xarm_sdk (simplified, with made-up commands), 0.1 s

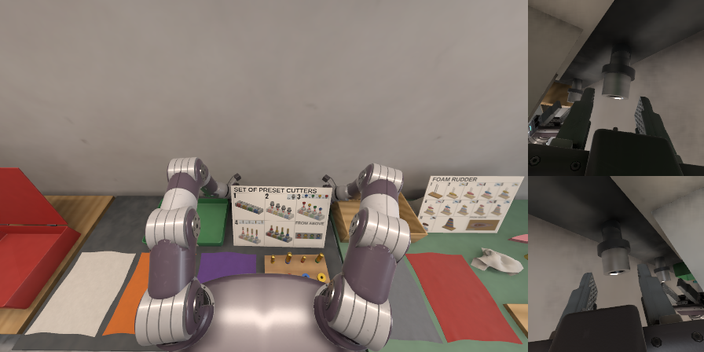R 548 -238 91, 35 65 -67, -88 47 -1, 50. L 559 70 88, 29 -72 -63, 93 36 1, 50. Base. Head 0 48. Camera 23 -1 838, 67 0 -74, 0 -100 0
right.set_servo_cartesian([548.4, -237.9, 90.6, -179.6, 47.9, -117.9])
right.set_gripper_position(448)
left.set_servo_cartesian([559.3, 69.9, 88.4, 179.1, 50.8, 110.6])
left.set_gripper_position(448)
base.move(0.0, 0.0, 0.0)
head.move(-0.1, 48.0)

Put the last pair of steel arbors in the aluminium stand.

right.set_servo_cartesian([550.6, -233.5, 87.4, -179.5, 47.9, -117.9])
left.set_servo_cartesian([560.3, 65.5, 85.6, 179.0, 50.8, 110.6])
